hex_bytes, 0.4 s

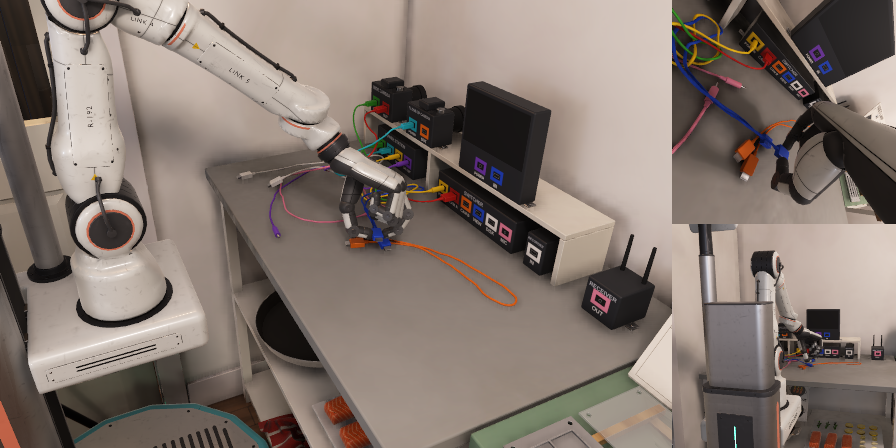R 79 609 976, 4 95 -32, 100 -1 8, 6, tips 25 48 154, 25 86 156, 9 64 89, -14 61 79, -31 60 72. Base. Camera 1504, 0 51 86, 100 1 0

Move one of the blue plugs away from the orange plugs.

81677D7B2800800800FFF800800800800800800800800800800800800800800800800800800
